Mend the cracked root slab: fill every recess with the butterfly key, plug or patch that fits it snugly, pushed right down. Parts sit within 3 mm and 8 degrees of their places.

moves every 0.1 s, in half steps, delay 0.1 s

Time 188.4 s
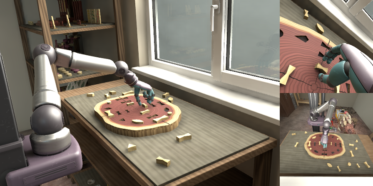C519 R499628597504600501591496541037t515521624i524573625m507573625r490540561l478540554e394551555

R468492482497500508500r500500502e472506496
R472500484r500500502l500500504e478504496
R479504486r500500502l500500502e487500495
R488508492501500503500r500500502e494500498
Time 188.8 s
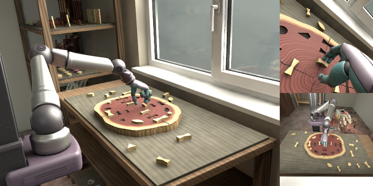C519 R494627595501600500591499541038t515520624i523573625m507573625r490540564l478539559e390551554

R493510495r500500502
R499514497
R499520497
R501528498
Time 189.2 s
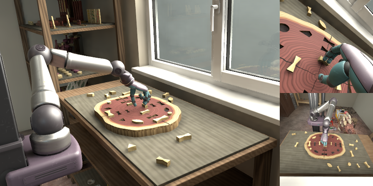C519 R493628595500600501591500541037t515520624i523573625m507573625r490540566l479539560e389551554

R499538497
R501534498m500501501
R497532497
Ri501503502m500503502
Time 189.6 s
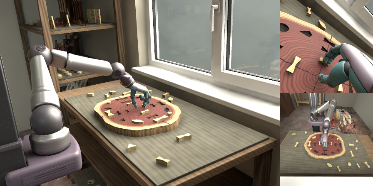C519 R494630595502600502591497541035t515520624i523570624m506570624r490540566l479539560e389552555

Ri501505502m500504503
Ri501506503m500505503
Rm500506503
R495516496i501507503m500507503
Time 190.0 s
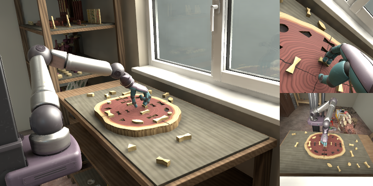C519 R494630595503600503591496541034t515520624i523569624m506570624r490540566l479539560e389552555

R495492496i501508502
R498474495i501508502m499507503
R501462496i501507501m499506502
R505456493i500500499m500501500
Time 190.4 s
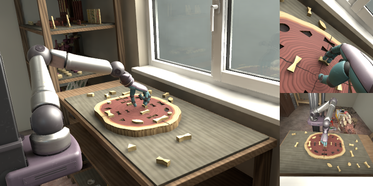C519 R493628595501600501591499541041t515520624i524577627m506576627r490540566l479539560e388552554

R503466492i500496498m501497498
R500478494m501496498
Ri500498500m500497499
hold
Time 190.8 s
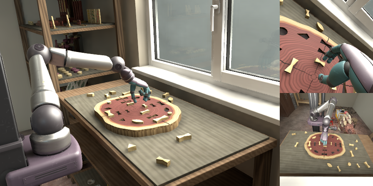C519 R494623594500600500591500541038t515520624i524574625m507574625r490540566l479539560e388550553

hold
hold
hold
B500505500
B500513500
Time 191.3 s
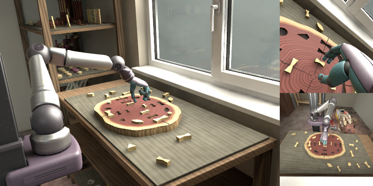C519 R494622594500600500591500541038t515520624i524573626m506573625r490540566l479539560e388550553

B500523500
B500532500
B500540500
B501548500
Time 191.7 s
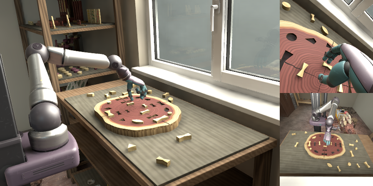C519 R488622603500600500591500541038t515520624i524573626m506573625r490540566l479539560e384550561

B501554500
B501560500
B500564500
B500567500
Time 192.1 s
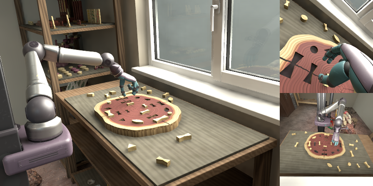C519 R477622623500600500591500541038t515520624i524573626m506573625r490540566l479539560e373550580

B500569500
B501570500
B501570500
B501567500
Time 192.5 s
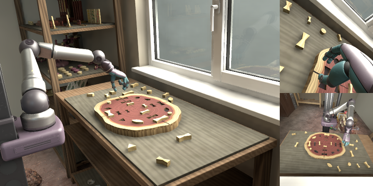C519 R462622649500600500591500541038t515520624i524573626m506573625r490540566l479539560e358550605

B500564500
B500560500
B500554500
B501547500
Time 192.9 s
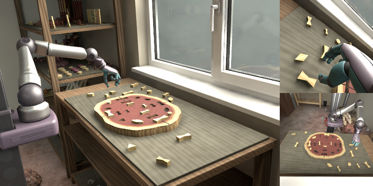C519 R447622674500600500591500541038t515520624i524573626m506573625r490540566l479539560e341550633

B501540500
B500532500
B500523500
B500513500
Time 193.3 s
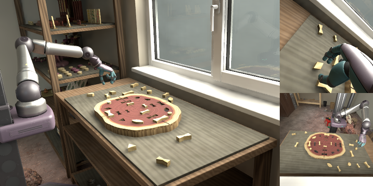C519 R440623686500600500591500541038t515520624i524573626m506573625r490540566l479539560e335550644

hold
hold
hold
hold
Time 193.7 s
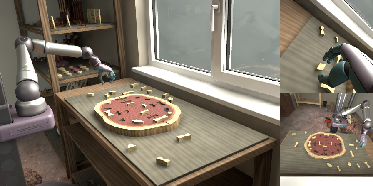C519 R439622687500600500591500541038t515520624i524573626m506573625r490540566l479539560e334550647

hold
hold
hold
R499496497t500498500i500502500m500503500
R499492497
